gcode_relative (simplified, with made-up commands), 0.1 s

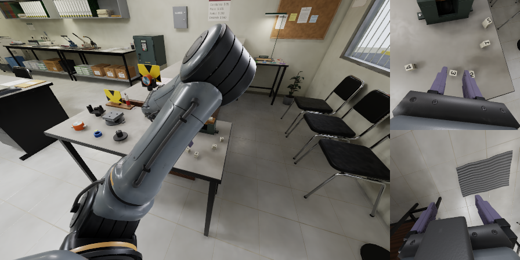R 462 46 707, 0 1 -100, -59 -81 -1, 94. L 257 598 924, 38 28 -88, 58 -81 0, 38. Base. Head 77 37. Camera 180 85 1392, 18 78 -61, 97 -22 0

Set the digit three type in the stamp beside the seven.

T2 G91 G1 X0.0 Y0.0 Z-1.2 A0.1 B-0.1 C0.2 S37.7
